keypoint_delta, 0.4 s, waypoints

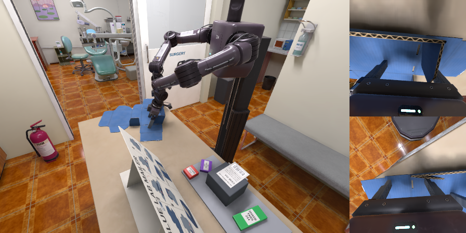R -112 609 1040, -1 100 0, 12 0 -99, 90. L -151 617 837, -38 92 -4, 12 0 -99, 110. Base. Camera 635, 1 57 82, 100 -2 0

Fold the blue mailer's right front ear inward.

R461488508486500502488499493 L498516499502502502503501502
